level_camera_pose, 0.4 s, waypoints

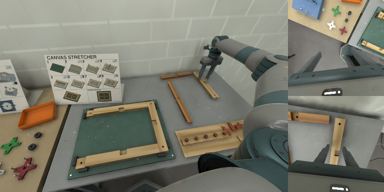R 448 528 700, 0 100 0, 99 0 17, 56. L -513 264 -3, 1 100 0, 75 0 66, 128. Base. Head -25 46. Camera 566, 0 72 69, 100 0 0
R612632425500600500599500517056 L372566249501600500575500566128 B500500500 E500500

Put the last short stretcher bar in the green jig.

R612640425
